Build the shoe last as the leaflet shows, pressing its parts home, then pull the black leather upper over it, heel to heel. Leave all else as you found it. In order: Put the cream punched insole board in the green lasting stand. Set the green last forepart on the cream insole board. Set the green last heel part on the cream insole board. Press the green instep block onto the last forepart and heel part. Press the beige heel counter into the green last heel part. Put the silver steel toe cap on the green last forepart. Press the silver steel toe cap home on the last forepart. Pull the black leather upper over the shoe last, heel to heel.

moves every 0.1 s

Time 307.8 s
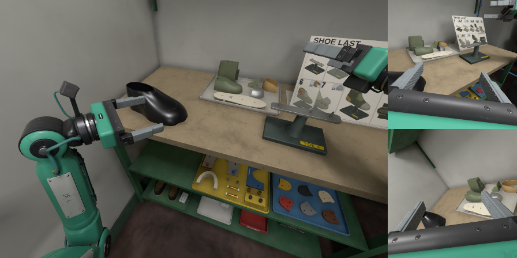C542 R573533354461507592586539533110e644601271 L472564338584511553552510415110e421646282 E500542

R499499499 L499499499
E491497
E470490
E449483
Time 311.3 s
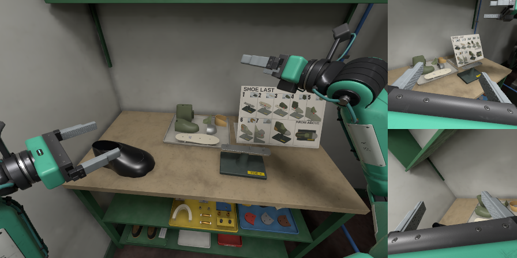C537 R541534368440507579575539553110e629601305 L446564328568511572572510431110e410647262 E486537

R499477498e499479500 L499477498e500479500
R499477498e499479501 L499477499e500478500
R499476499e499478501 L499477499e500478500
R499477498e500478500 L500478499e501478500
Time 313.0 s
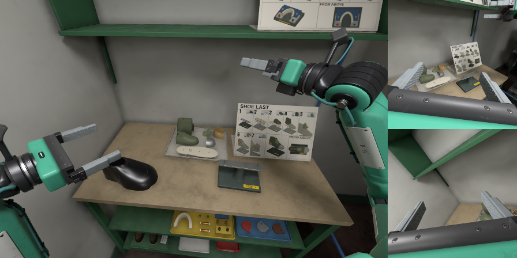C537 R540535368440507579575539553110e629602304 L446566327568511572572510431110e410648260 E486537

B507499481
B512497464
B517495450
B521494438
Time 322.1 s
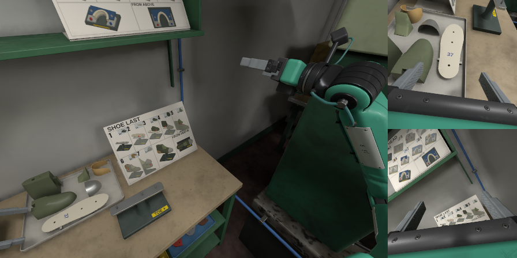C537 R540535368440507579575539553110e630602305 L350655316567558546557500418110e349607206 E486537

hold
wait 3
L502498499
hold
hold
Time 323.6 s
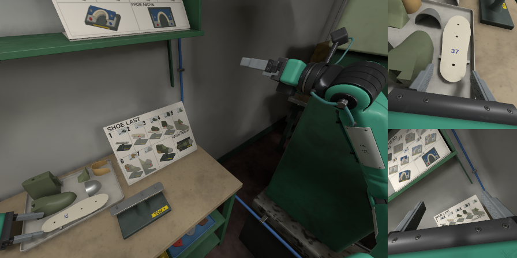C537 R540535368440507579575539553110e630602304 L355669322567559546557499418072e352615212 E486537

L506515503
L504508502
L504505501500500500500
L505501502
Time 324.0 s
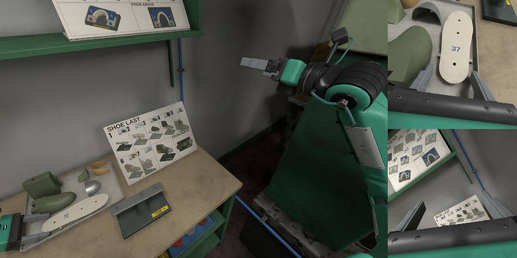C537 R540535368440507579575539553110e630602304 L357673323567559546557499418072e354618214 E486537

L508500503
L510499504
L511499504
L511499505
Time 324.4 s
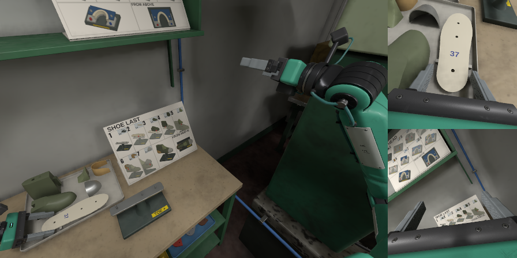C537 R540535368440507579575539553110e630602304 L360673325567559546557499418072e355618214 E486537

L510499505
L506499503
hold
L501499499
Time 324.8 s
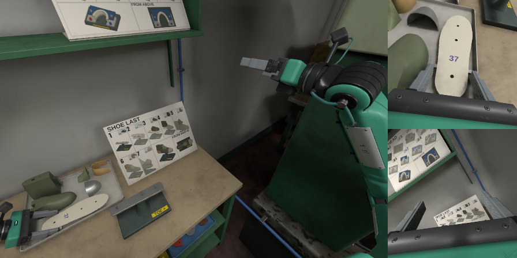C537 R540535368440507579575539553110e630602304 L362673326567559546557499418072e355619215 E486537

L501499499500500500460
L501499499500500500460
L500499499500500500460
L500499499500500500490
L500499499501500500490
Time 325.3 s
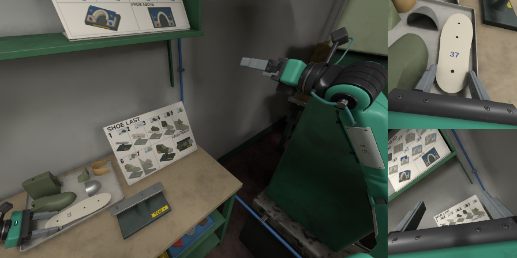C537 R540535368440507579575539553110e630602304 L362673326567559546557499418060e355619215 E486537

L501498499501500500490
L501498499500500500500
hold
hold
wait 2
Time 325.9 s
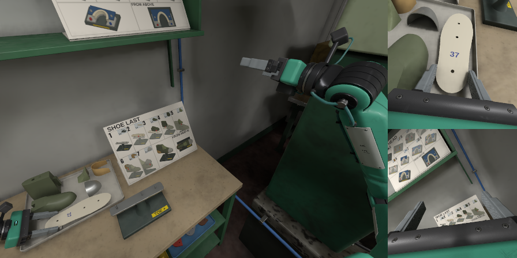C537 R540535368440507579575539553110e630602304 L362673326567559546557499418060e355619215 E486537

L501496499
L501492500
L501484500
L504475500
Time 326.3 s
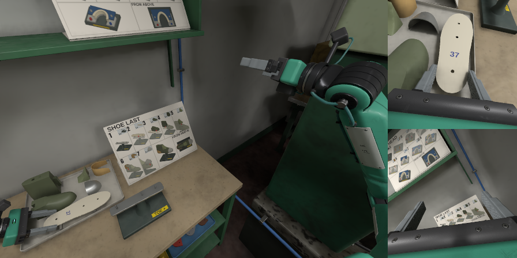C537 R540535368440507579575539553110e630602304 L363668327566559546557499418060e354618214 E486537

L514468502
L526464506
L538467510
L546472512
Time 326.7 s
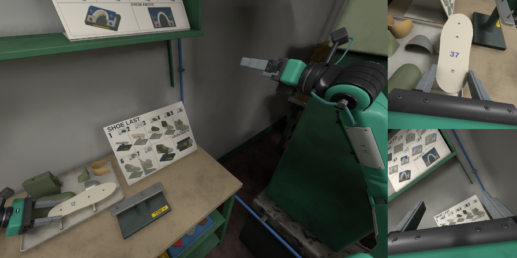C537 R540535368440507579575539553110e630602305 L374655330566559546557499418060e351613213 E486537

L550475513
L550474513501500499500
L550472513
L549472512
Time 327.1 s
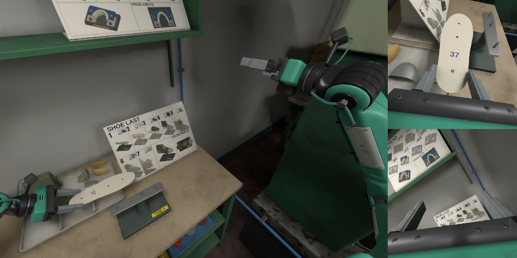C537 R540535368440507579575539553110e630602304 L395645336566559546557499418060e351613216 E486537

L548471512e505508521
L546473512
L542479511
L534486509
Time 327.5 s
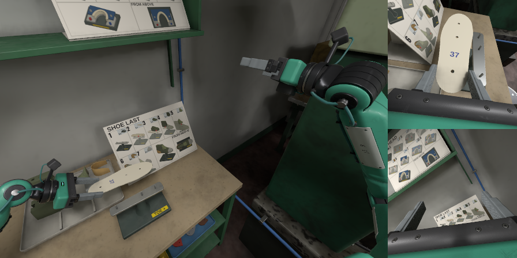C537 R540535368440507580575539553110e629602304 L413635341566559546557499418060e353616225 E486537

L522498505
L511506502
L503506500
L500502499501500500500
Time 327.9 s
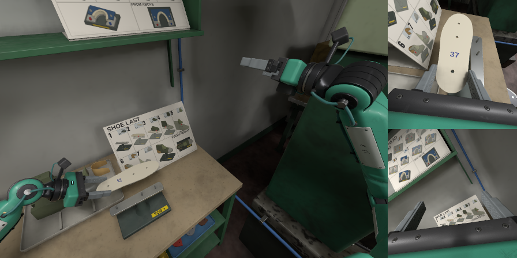C537 R540535368440507579575539553110e629602304 L418637342567558546557499418060e355619228 E486537

hold
hold
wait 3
L499500499
hold
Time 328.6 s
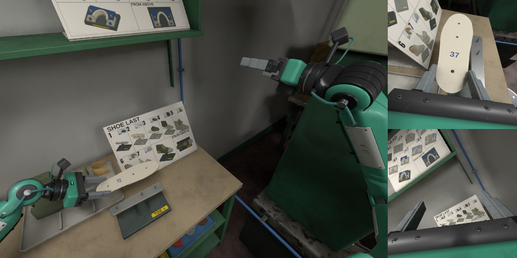C537 R540535368440507579575539553110e629602304 L417637342567558547557500418060e355619228 E486537

hold
hold
L503499495
L507500490
L513501482
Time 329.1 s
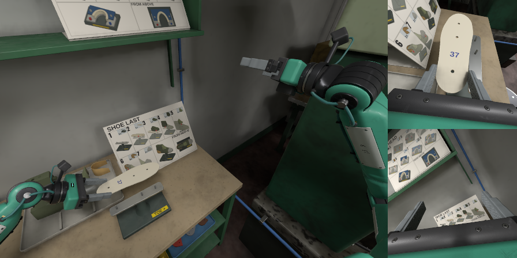C537 R540535368440507579575539553110e629602304 L419637340566558547558500418060e355618226 E486537

L518503476500501499500
L520505473
L519507475
L515509480
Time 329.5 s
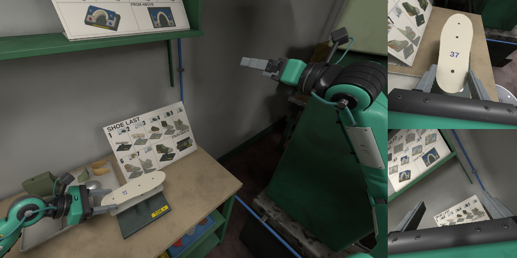C537 R540535368440507579575539553110e629602304 L427640330567558546557499418060e354618220 E486537

L511510486
L506508492
L502505497
hold
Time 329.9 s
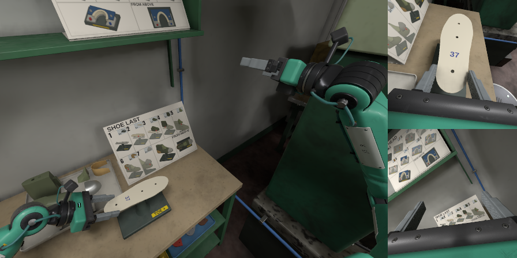C537 R540535368440507579575539553110e629602304 L429643327567558546557499418060e354619217 E486537

L500500499
hold
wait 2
L500500499499499500500
L500501499
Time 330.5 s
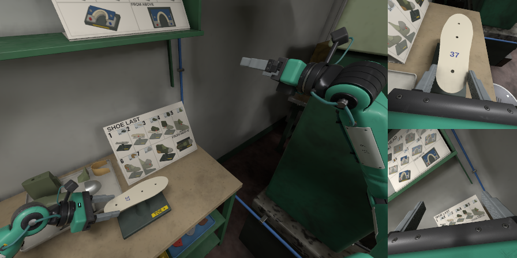C537 R540535368440507579575539553110e629602304 L429643327567558546557499418060e355619217 E486537

L500501499
L500502499
L500502499
L500504499
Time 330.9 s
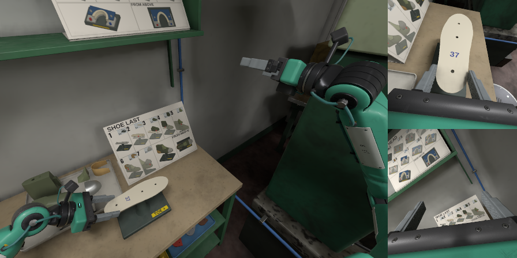C537 R540535368440507579575539553110e629602305 L429644327567558546557499418060e355619217 E486537

L500505499
L500499499
hold
hold
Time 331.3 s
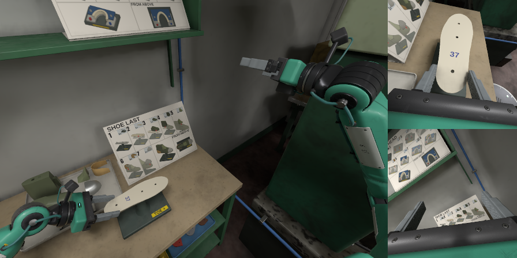C537 R540535368440507579575539553110e629602304 L429644327567558546558498418060e355619217 E486537

hold
hold
hold
L500500499
L500501499
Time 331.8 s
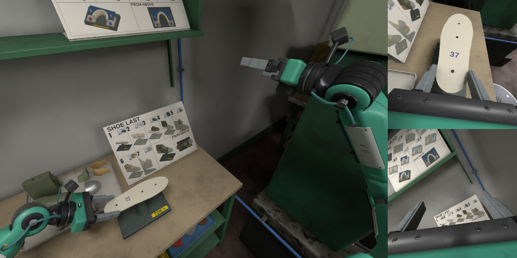C537 R540535368440507579575539553110e629602305 L429644327567558546557499418060e355619217 E486537

L500502499
hold
hold
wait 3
L501501500
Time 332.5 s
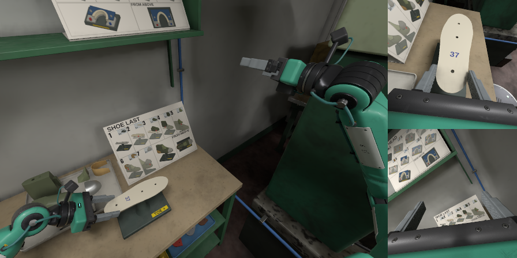C537 R540535368440507579575539553110e629602305 L429644327567558546558499418060e355619217 E486537

L501502499
L501502498
L500501497
L499502497
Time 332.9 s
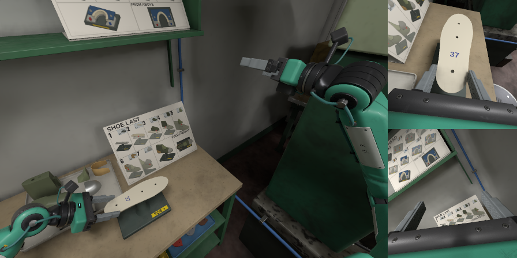C537 R540535368440507579575539553110e629602304 L429644327567558546558499418060e355619216 E486537

hold
L499501499
L498501499
L498502500
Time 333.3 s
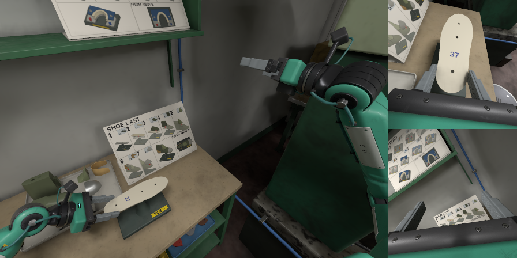C537 R540535368440507579575539553110e629602305 L428644327567558546557499418060e354619216 E486537

L499502501
L500502501
L501502501
L502502501
hold
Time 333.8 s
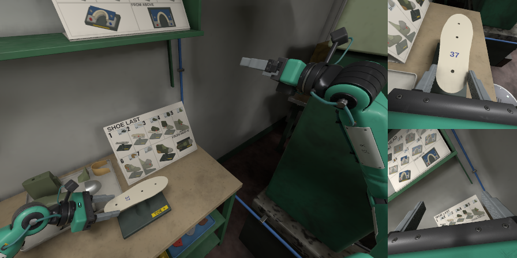C537 R540535368440507579575539553110e629602305 L429644328567558546557499418060e355619217 E486537

L503501500
L503501498
L503502497
hold
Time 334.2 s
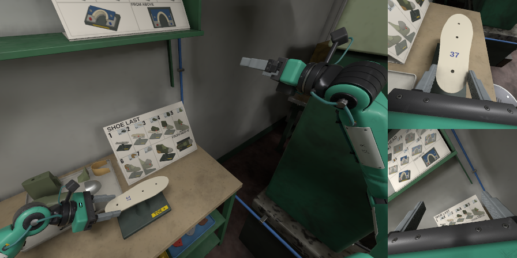C537 R540535368440507579575539553110e629602304 L429644327567558546558499418060e355619217 E486537

L501501496
L500501495
L498502496
hold
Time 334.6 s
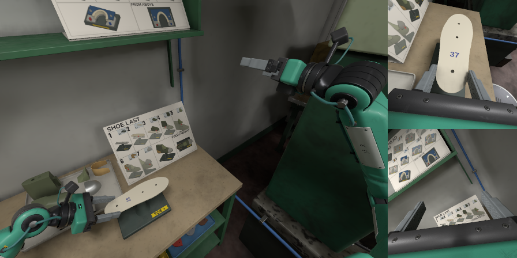C537 R540535368440507579575539553110e629602305 L429644327567558546557499418060e354619216 E486537

L497501498
L497501499
L496502500
hold
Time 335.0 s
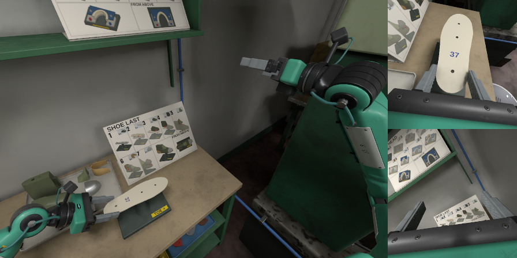C537 R540535368440507579575539553110e629602305 L428644327567558546557498418060e354618216 E486537

L498502500
L499501501
L498502502
L500500501
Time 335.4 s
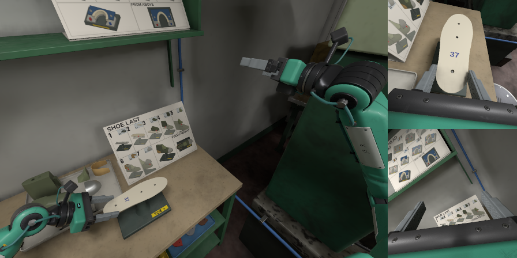C537 R540535368440507579575539553110e629602305 L428644327567558546557498418060e354619216 E486537

L501500498
hold
L501501498
L501501498
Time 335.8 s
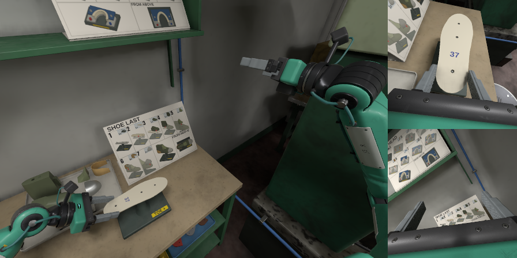C537 R540535368440507579575539553110e629602305 L428645327567558546558499418060e354619216 E486537

L501502498
L500502499
hold
L500500499
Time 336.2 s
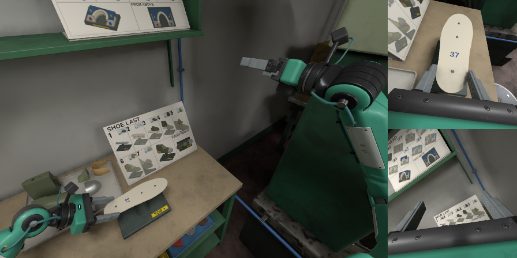C537 R540535368440507579575539553110e629602304 L428646327567558546557498418060e355619216 E486537

L500501499
hold
L501502499
hold
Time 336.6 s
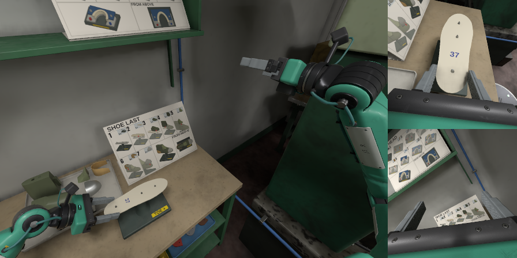C537 R540535368440507579575539553110e629602304 L428646327567558546558499418060e355619216 E486537

L500502499
L500502499
hold
L500501499501500500500
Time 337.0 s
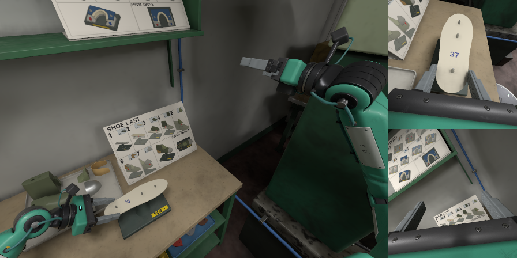C537 R540535368440507579575539553110e629602304 L428647327567558546558498418060e355619216 E486537

L500501499
L500502499
hold
L500502499
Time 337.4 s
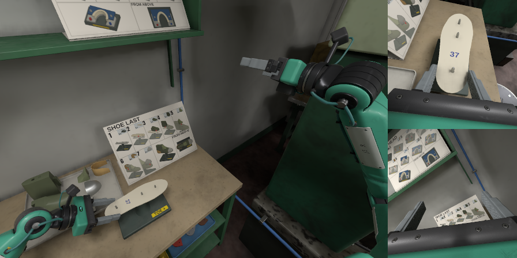C537 R540535368440507579575539553110e629602304 L428648327567558546558499418060e355620215 E486537

hold
L500502499
L500502499
L500503499
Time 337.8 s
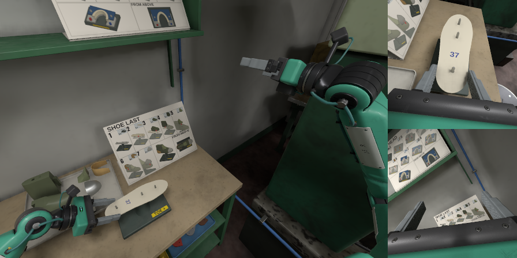C537 R540535368440507579575539553110e629602305 L428649327567558546557499418060e355620215 E486537

hold
L501503499500500500500
L501502499
L501502499500500499500
L500502499
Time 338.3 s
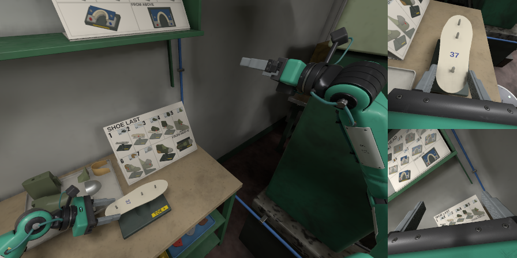C537 R540535368440507579575539553110e629602305 L428649327568557547557499418060e356620215 E486537

L500499499
hold
hold
hold
hold
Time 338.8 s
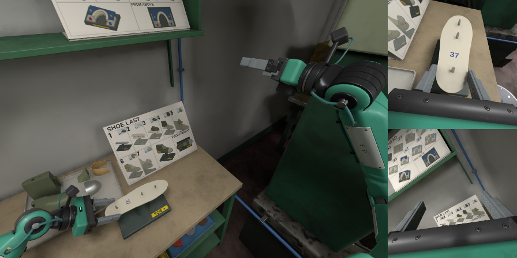C537 R540535368440507579575539553110e629602304 L428649327568557547557498418060e356620215 E486537

L500499499500500500517
L500500499
hold
hold
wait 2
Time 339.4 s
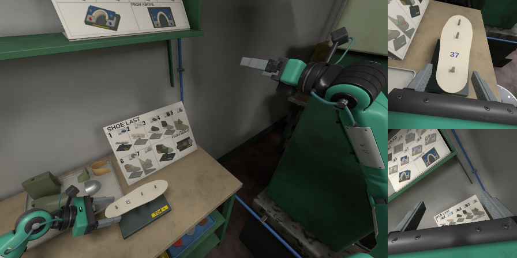C537 R540535368440507579575539553110e629602304 L428649327568557546557498418077e356620215 E486537

L500495499
L499489498
L495479495
L491470492
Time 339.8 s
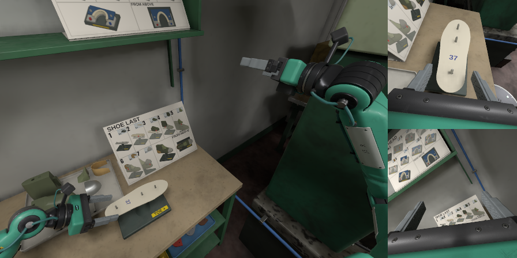C537 R540535368440507579575539553110e629602304 L427645326568557547557498418077e354618214 E486537

L485465489
L480466486
L474477488
L469489493
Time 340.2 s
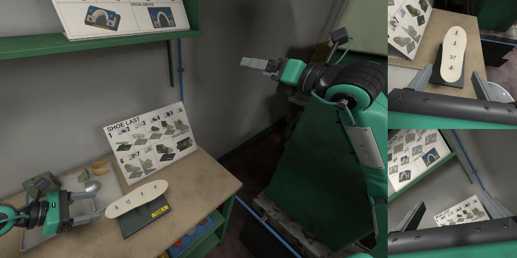C537 R540535368440507579575539554110e629602305 L417632322568557547558498418077e348607210 E486537

L460501501501500500500
L453510506501500500506
L448514508
L446514508500500500504
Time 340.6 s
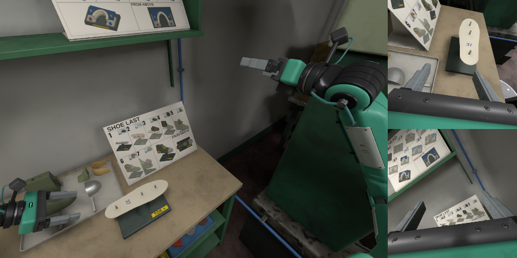C537 R540535368440507579575539553110e629602305 L397636324568556547557499418087e347604206 E486537

L446513508
L446513508501500500504
L446513508
L446514508500500501503
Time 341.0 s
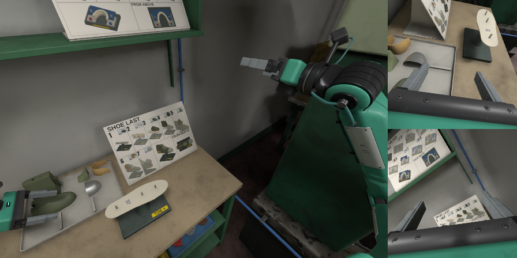C537 R540535368440507579575539553110e630602305 L375641328568556547557499418094e347606208 E486537

L446514508500499501500
L446514508501499501504
L446513508
L447512508
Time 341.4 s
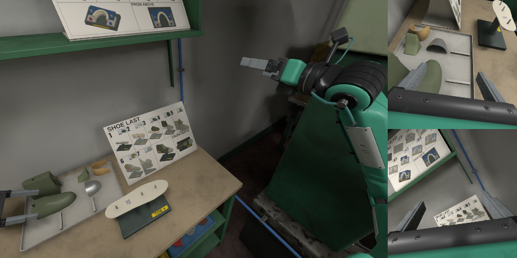C537 R541535368440507579575539553110e630602305 L352647331568555548558500418098e349609217 E486537

L448514509
L453517510
L471518510
L490516509500500501500
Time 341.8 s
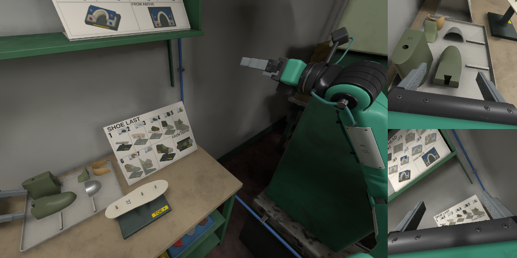C537 R541535368440507579575539553110e630602304 L336654335568555548557500418098e351610231 E486537

L500510505
hold
hold
hold
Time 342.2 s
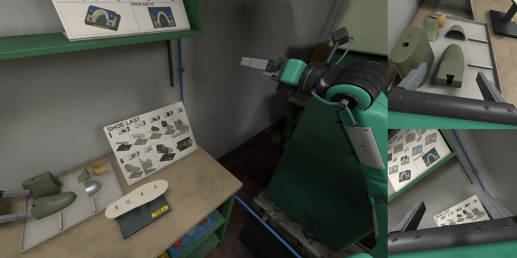C537 R541535368440507579575539553110e630602304 L336656336568555548557501418098e351611234 E486537

L505502501500500500491
L510505504
L518510509499500499500
L523514512
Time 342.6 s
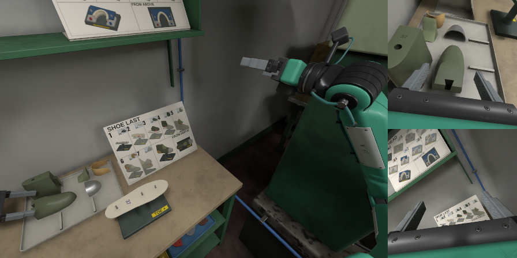C537 R541535368440507579575539553110e630602304 L341660339569555547557499418089e353613235 E486537

L524519513
L520520511
L514517507
L507510504
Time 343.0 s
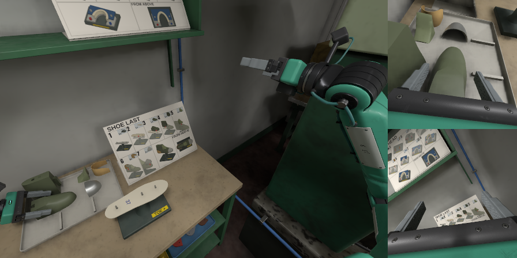C537 R541535368440507579575539553110e630602304 L348667343569555547557499418089e356617237 E486537

L503505501
hold
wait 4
L501499499
L502500500
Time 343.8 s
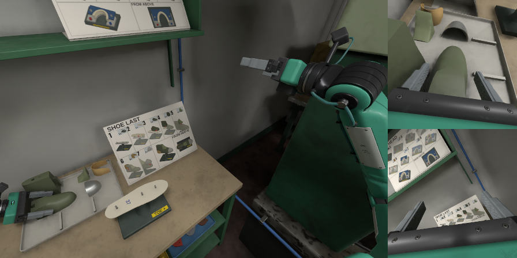C537 R541535368440507579575539553110e630602304 L349668343569555547557499418089e357618238 E486537

L502502500
L502503500
L502503500
L502503500
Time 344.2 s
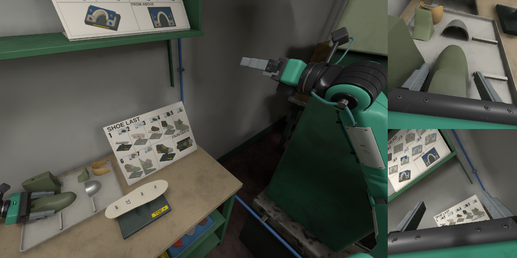C537 R541535368440507579575539553110e630602304 L349670344569555547557499418089e357618239 E486537

L502503500
L502503500500499500500
L502503500
L501503500
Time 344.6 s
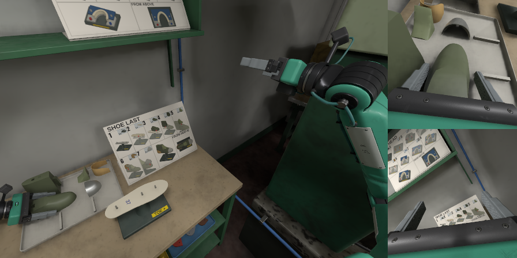C537 R541535368440507579575539553110e630602304 L350672344568555548558499419089e358619239 E486537

L501503500
L502503500
L502502499
hold
